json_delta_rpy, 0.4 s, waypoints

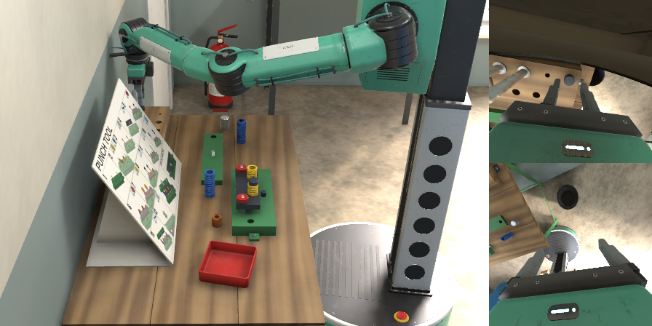R 478 -243 336, 0 0 -100, 0 -100 0, 110. L 770 72 91, 0 0 -100, 16 -99 0, 41. Base. Camera 233 1751 962, 11 -84 -53, -99 -14 2

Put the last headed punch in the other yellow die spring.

{"right": {"position": {"x": 0.2, "y": 0.0, "z": -0.1}, "rotation": {"roll": -0.1, "pitch": 0.0, "yaw": 0.0}}, "left": {"position": {"x": 0.0, "y": 3.2, "z": -0.2}, "rotation": {"roll": -0.1, "pitch": 0.0, "yaw": -0.4}}, "base": {"forward": 0.0, "left": 0.1, "turn_left": 0.0}}
